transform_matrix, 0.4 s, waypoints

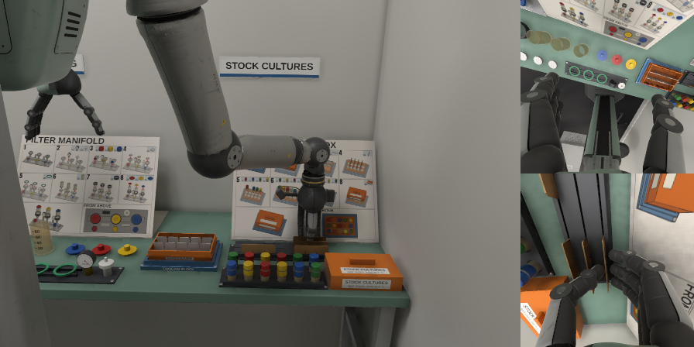R 402 -586 44, 0 0 -100, 98 -21 0, 7, tips 0 -13 145, 23 12 147, 0 12 147, -23 11 146. L 485 13 334, 0 0 -100, 0 -100 0, 126, tips 0 76 145, 23 -74 147, 0 -74 147, -23 -74 147. Base. Camera -487 -269 529, 93 -18 -32, -19 -98 1
right matrix: 0.215 0.977 0.000 0.402 0.977 -0.215 0.002 -0.586 0.002 -0.001 -1.000 0.044; gripper: 0.007; thumb: 0.000 -0.013 0.145; index: 0.023 0.012 0.147; middle: 0.000 0.012 0.147; ring: -0.023 0.011 0.146
left matrix: 1.000 0.000 -0.002 0.485 0.000 -1.000 0.002 0.013 -0.002 -0.002 -1.000 0.334; gripper: 0.126; thumb: 0.000 0.076 0.145; index: 0.023 -0.074 0.147; middle: 0.000 -0.074 0.147; ring: -0.023 -0.074 0.147
base: 0.000 0.000 0.000

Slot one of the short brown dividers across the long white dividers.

right matrix: 0.223 0.975 -0.001 0.402 0.975 -0.223 0.003 -0.586 0.002 -0.002 -1.000 0.048; gripper: 0.000; thumb: 0.000 -0.007 0.145; index: 0.023 0.005 0.147; middle: 0.000 0.004 0.146; ring: -0.023 0.005 0.146
left matrix: 1.000 0.000 -0.003 0.485 0.000 -1.000 0.001 0.013 -0.003 -0.001 -1.000 0.334
